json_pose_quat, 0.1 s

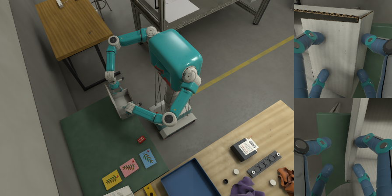R 500 -139 89, -1 1 -100, 68 73 0, 50, tips 0 -31 123, 32 0 123, 0 32 123, -31 0 123. L 487 91 80, -2 -45 -89, -68 66 -32, 70, tips 0 42 123, 44 0 124, 0 -41 123, -42 0 123. Base. Camera 593 815 1396, -18 -48 -86, -87 49 -9
{"right": {"position": [0.500, -0.139, 0.089], "rotation": [0.005, -0.366, -0.930, -0.002], "gripper": 0.050, "thumb": [0.000, -0.031, 0.123], "index": [0.032, 0.000, 0.123], "middle": [0.000, 0.032, 0.123], "ring": [-0.031, 0.000, 0.123]}, "left": {"position": [0.487, 0.091, 0.080], "rotation": [0.093, 0.350, -0.907, 0.213], "gripper": 0.070, "thumb": [0.000, 0.042, 0.123], "index": [0.044, 0.000, 0.124], "middle": [0.000, -0.041, 0.123], "ring": [-0.042, 0.000, 0.123]}, "base": [0.000, 0.000, 0.000]}

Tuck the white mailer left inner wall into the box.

{"right": {"position": [0.498, -0.142, 0.080], "rotation": [0.002, -0.365, -0.931, 0.005], "index": [0.041, 0.000, 0.126]}, "left": {"position": [0.491, 0.090, 0.079], "rotation": [0.089, 0.353, -0.908, 0.206], "thumb": [0.000, 0.041, 0.123], "index": [0.042, 0.000, 0.124], "middle": [0.000, -0.042, 0.123], "ring": [-0.042, 0.000, 0.124]}}
